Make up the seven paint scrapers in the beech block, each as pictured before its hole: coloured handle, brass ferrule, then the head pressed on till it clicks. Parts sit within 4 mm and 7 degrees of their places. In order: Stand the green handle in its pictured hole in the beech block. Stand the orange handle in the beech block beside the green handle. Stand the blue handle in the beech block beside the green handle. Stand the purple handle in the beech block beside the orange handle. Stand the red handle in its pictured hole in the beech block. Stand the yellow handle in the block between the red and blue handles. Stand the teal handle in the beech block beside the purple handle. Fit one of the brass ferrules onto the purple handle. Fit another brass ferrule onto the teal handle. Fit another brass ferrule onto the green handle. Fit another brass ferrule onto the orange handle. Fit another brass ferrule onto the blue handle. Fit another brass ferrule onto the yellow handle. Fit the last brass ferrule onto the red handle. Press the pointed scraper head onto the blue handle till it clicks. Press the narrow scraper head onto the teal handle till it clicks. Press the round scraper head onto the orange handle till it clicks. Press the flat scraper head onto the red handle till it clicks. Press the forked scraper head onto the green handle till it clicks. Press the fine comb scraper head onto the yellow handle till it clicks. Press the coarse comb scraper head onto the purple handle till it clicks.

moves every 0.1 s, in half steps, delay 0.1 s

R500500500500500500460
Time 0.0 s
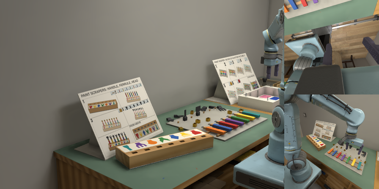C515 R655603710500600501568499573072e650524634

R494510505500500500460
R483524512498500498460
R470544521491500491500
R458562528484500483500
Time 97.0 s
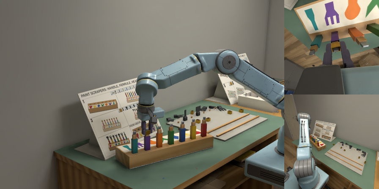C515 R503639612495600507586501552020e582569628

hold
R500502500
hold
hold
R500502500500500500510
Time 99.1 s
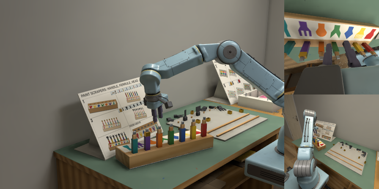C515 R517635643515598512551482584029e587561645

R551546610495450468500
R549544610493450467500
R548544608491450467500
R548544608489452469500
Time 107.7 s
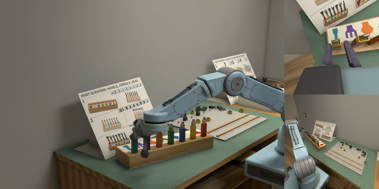C515 R491636601457557570586501552029e583581598

R531460467
R542458496500500498500
R552462537496500496500
R557470575493498493500
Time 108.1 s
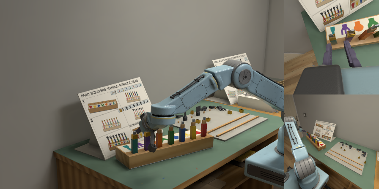C515 R500628600457558569585501552029e589570599

R562476599489498489500
R562480605487496487500
R562482603487496485500e547424590
R564488604485496485500
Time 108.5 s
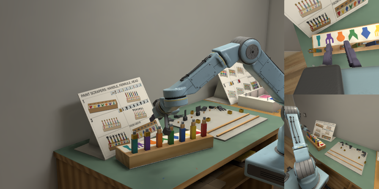C515 R514623622461568562584498555029e600550617

R564494604485496485500
R566500604485496485500
R564504604485496485500
R562508605485496485500
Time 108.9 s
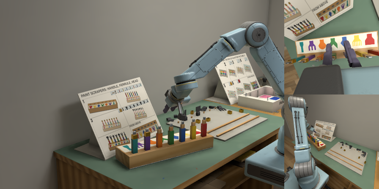C515 R528623645466578553581496558029e612539633

R562510605485496485500
R564512606485494487500
R564512602485494487500
R564510602485496487500
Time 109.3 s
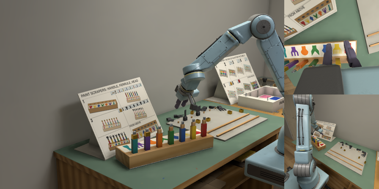C515 R543626668472587542578495562029e622534646

R564512604483496488500
R564516604483494488500
R562522601485494487500
R562530603485494487500
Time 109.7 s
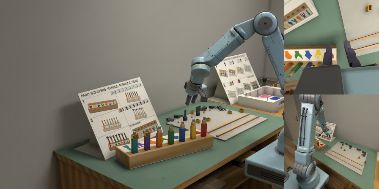C515 R557630691479593530576496565029e629533658

R562538601483494488500
R559544597483494488500
R559552593485494487500
R559560591485492489500e511536591
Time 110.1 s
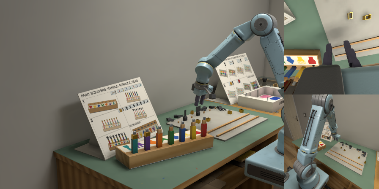C515 R570639712487598517572497569029e632537675

R554562587485494491500e513542593
R552562587487496491500e512546587
R543560574493496495500
R533554555498498498500
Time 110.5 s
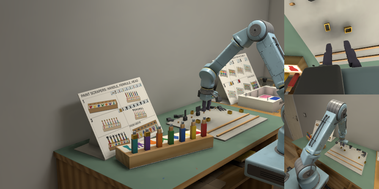C515 R582653730492599507569500572029e635547694

R522546536500500498500
R508534517
R500522504
R500510500
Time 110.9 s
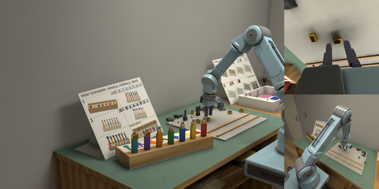C515 R584661735493600507569500572029e633551699

hold
hold
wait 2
R502512502
R502524504
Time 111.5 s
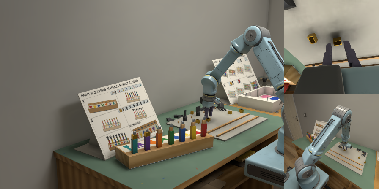C515 R585662736493599507569499572029e633552700

R502526504
R500520504
R500512502
hold
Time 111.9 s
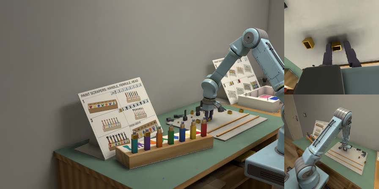C515 R585667736493600507569499572029e631554702

hold
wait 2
R500500500500500500471
hold
hold
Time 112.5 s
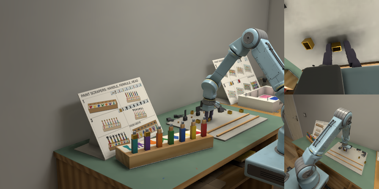C515 R585667736493599507569499572024e631554702

hold
hold
hold
R500492498
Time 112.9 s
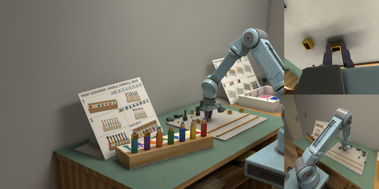C515 R585667736493599507569499572020e631554702

R497474494
R488460477
R475460450500502500500
R461464423500504500500
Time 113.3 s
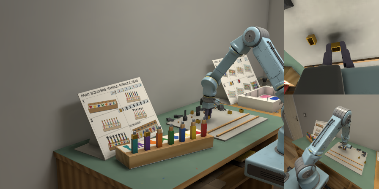C515 R583661733493599507569499572020e632550696

R453464406500506500500
R448466398498506498500
R446466395498508498500
R446468395500508500500
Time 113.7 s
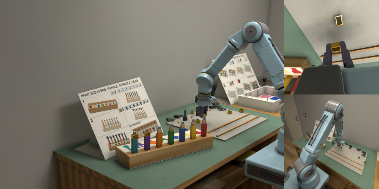C515 R572653712494600507573500569020e625543682

R448468392500508500500e480482442
R448468394500508500500
R444466395500508500500
R446466395500508500500
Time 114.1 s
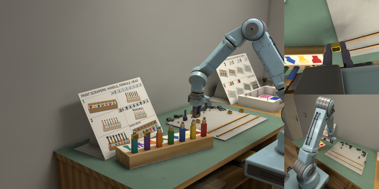C515 R560646689494600508577499564020e620540669

R446468393498508500500
R446468395498508500500
R446468397500508500500
R446468395500508500500
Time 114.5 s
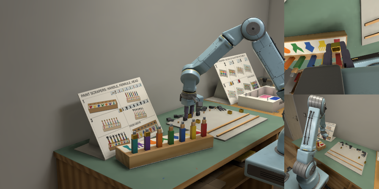C515 R548639666495600508581500559020e615539657

R446468393500508500500
R446468395500506500500
R448468396500506500500e466516461
R453472406500506500500
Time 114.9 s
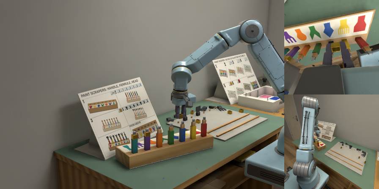C515 R536631643495600508584500554020e608542647

R461480423
R473494446
R485510473
R493516491
